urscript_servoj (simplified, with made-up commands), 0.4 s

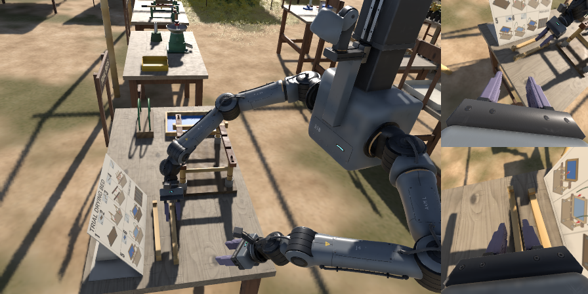R joints 72 24 -112 45 -24 40 -129, 645 -144 86, 13 68 -72, 98 -18 0, 34. L joints 76 62 -95 107 -28 -1 -100, 555 183 242, 44 -59 -67, -77 -64 6, 52. Torso joints 498. Base. Camera 839 727 1079, -33 -75 -58, -93 36 6
right: servoj([1.2521, 0.4221, -1.9553, 0.7907, -0.4147, 0.6975, -2.2461])
right: rq_move(162)
left: servoj([1.3233, 1.0831, -1.6559, 1.8664, -0.4925, -0.0117, -1.7492])
left: rq_move(114)
set_torso([0.498])
set_base([0.000, 0.000, 0.0000])

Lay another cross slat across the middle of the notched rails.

right: servoj([1.1799, 0.3185, -1.9764, 0.6157, -0.3674, 0.7548, -2.2454])
